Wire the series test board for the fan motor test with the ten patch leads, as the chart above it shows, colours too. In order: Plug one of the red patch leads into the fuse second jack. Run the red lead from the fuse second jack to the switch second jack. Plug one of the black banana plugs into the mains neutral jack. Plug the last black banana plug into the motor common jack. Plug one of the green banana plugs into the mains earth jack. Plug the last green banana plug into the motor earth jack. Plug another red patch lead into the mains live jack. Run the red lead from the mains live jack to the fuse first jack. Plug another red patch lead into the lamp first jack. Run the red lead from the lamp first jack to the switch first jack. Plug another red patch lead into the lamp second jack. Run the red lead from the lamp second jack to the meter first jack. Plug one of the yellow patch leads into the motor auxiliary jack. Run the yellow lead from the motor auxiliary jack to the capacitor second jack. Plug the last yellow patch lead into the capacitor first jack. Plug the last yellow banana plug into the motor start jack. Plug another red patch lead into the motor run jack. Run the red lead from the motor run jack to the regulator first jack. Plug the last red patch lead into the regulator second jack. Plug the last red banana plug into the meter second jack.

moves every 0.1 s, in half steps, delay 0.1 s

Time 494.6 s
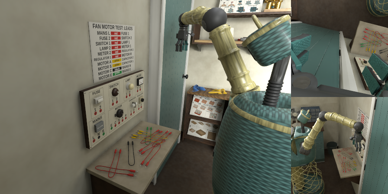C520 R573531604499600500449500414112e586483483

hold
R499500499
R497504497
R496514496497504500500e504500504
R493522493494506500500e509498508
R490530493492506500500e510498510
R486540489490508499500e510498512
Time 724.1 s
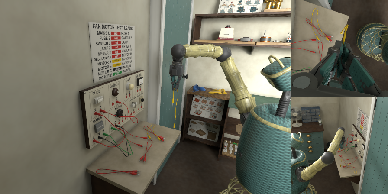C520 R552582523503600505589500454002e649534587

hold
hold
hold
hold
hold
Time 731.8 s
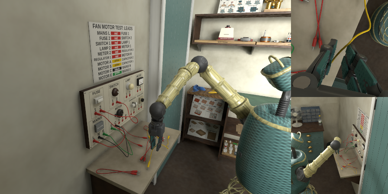C520 R520651463501600503589500455022e593546543

R503492506
hold
R500500500
hold
hold
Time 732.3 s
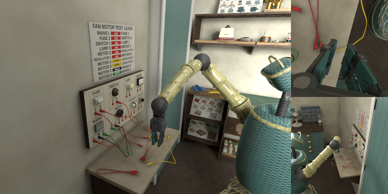C520 R522648465501600502585500447022e596543544

hold
hold
hold
hold
hold
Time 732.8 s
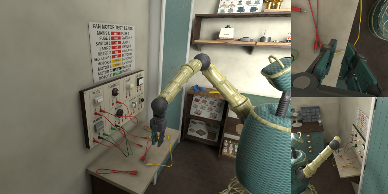C520 R522648465501600502585500447022e596544544

hold
hold
hold
hold
R510486510499526499500
R519472521499554499500
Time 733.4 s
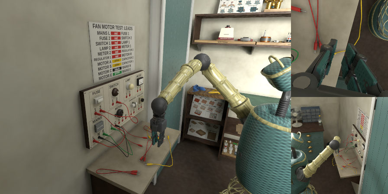C520 R522648465501600502585500447022e596544544

R517464535499578501500e548456499
R503470547497594500500
R469492562497600500500
R439514574499598501500e505490480
R419532577499592501500e484508479
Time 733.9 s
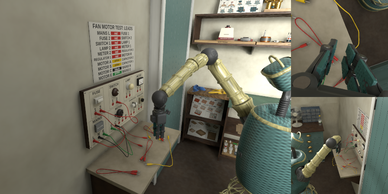C520 R522641476502600498527498404022e607534543

R416546578500584503500e470518477
R426568564502570504500
R441586548502554504500
R465584525501530501500
R487568507
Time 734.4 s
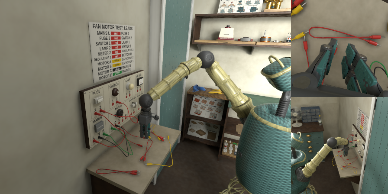C520 R503654493500600497460497409022e598539537

R500536497
R503512497
hold
hold
R499520499499500501497
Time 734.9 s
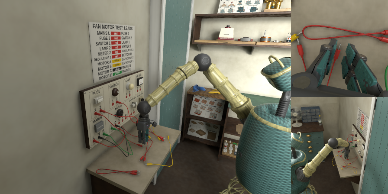C520 R500666495499600498452498412022e594543535

R497540497e483518501
R497542497e482520499
R499532499e486514498
R501520499e489508498
R501514499501500501481e493506499
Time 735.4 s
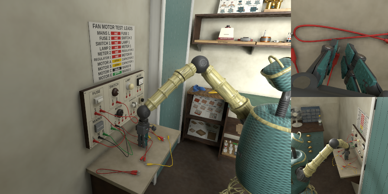C520 R500674495499600497452497412019e591546534

Re496504499
R501504499
hold
R500498500
R503466500
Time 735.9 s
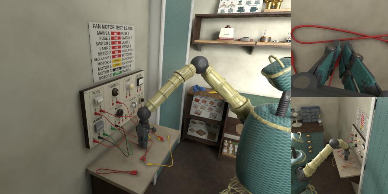C520 R500675495498600498452497412010e590547534

R504426501
R513386507501498499500
R522368515503494497500e563450521
R532362525506486497500e570448530
R543364533506480497500e576448533
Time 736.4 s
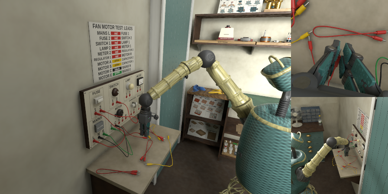C520 R502654496499600498454498411010e601537537

R551368540507478496500e579452533
R555370544510476495500e582458533
R559372548510474495500e582462533
R559374548510472495500e582466533
R558374549511472497500e580470532
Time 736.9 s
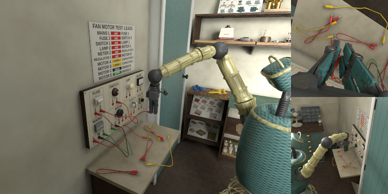C520 R518614509500600505476505403010e623524546

R557372548511474497500e579474527
R554370545510474498500e574478523
R548370540510478498500e566482518
R533374529507484498500e547484506
R516388515504490498500e524488492
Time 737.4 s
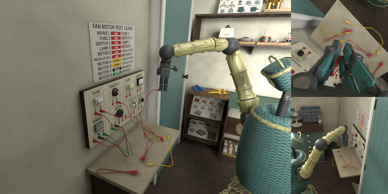C520 R532580520498599514499513401010e644518554

R496422510507490498500e501496487
R480458509508486500500
R466484509510478501500
R458496513513472501500
R451500514514468502500
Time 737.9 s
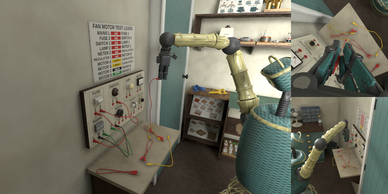C520 R528565524496598520515520403010e645517552

R445500514514464505500
R442500514514462508500
R442500514514464508500e473512508
R444500513514466508500e476514511
R447502513512468508500
